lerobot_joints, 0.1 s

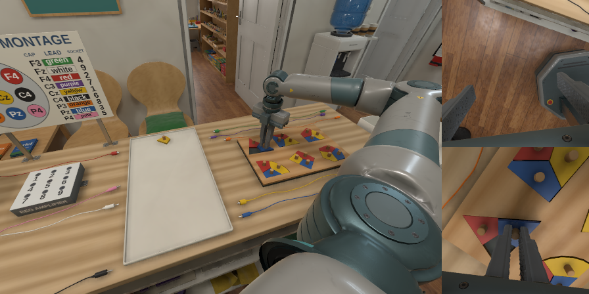R joints 92 93 -97 108 -92 85 103, 412 -616 44, 0 0 -100, -100 -3 0, 12. L joints -5 121 12 130 118 -76 41, 391 410 228, 0 0 -100, 0 -100 0, 128. Torso joints 621. Base. Head -45 41. Camera 112 -60 554, 53 -53 -66, -71 -71 0
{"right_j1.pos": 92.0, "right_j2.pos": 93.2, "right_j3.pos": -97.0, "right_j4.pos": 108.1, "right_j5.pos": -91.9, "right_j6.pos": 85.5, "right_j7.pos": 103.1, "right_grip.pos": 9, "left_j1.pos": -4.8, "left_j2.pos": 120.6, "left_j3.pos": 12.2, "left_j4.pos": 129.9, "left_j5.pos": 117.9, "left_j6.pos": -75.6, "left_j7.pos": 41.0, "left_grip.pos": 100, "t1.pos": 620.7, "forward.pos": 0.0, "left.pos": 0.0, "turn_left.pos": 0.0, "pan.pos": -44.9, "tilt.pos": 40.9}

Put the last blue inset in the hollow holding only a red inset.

{"right_j1.pos": 91.6, "right_j2.pos": 93.6, "right_j3.pos": -97.4, "right_j4.pos": 107.9, "right_j5.pos": -91.8, "right_j6.pos": 84.3, "right_j7.pos": 103.1, "right_grip.pos": 5, "left_j1.pos": -4.7, "left_j2.pos": 120.6, "left_j3.pos": 12.2, "left_j4.pos": 129.9, "left_j5.pos": 117.9, "left_j6.pos": -75.6, "left_j7.pos": 41.0, "left_grip.pos": 100, "t1.pos": 620.7, "forward.pos": -0.2, "left.pos": 0.0, "turn_left.pos": 0.0, "pan.pos": -44.8, "tilt.pos": 40.9}
